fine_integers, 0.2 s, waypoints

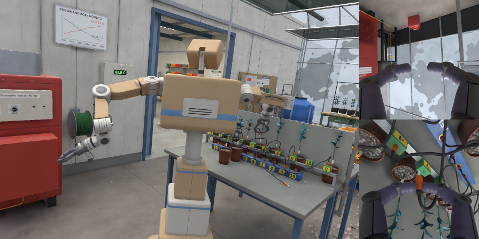R 392 -561 236, 39 -2 -92, 7 100 0, 7, tips 0 -12 130, 0 11 132. L -275 680 170, -18 84 -51, -98 -21 0, 25, tips 0 21 130, 0 -20 131. Base. Camera -1376 177 625, 98 -6 -18, -4 -100 9
39238,-56061,23563,929,27440,-150,676,0,-1208,12960,0,1128,13162,-27525,67951,16979,-17808,14404,10241,2476,0,2098,13038,0,-2039,13063,0,0,0

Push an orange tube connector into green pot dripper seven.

44188,-55273,20564,2928,25849,-864,0,0,972,11171,0,-2282,9962,-27529,67952,16979,-17812,14405,10230,2463,0,2112,13057,0,-2108,13052,3,2,4
